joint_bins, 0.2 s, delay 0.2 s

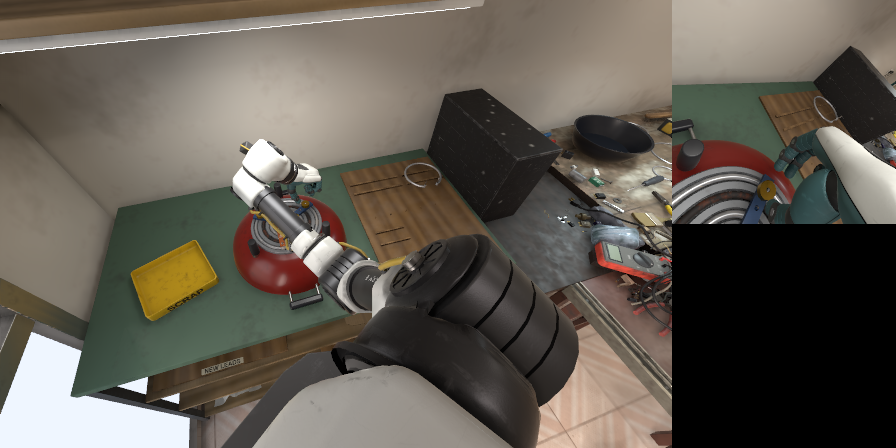R joints 26 16 82 -24 -104 79, 470 -448 159, 0 0 -100, -3 -100 0, 31, tips 15 24 124, 24 70 125, 6 70 125, -10 40 66, -21 39 59. Torso joints 455. Base. Head -51 51. Camera 40 -64 732, 40 -49 -78, -78 -63 0

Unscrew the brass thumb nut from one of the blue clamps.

128 128 127 127 128 130 84 128 128 128 128 128 128 128 128 128 128 128 128 128 128 128 128 128 128 128 128 128
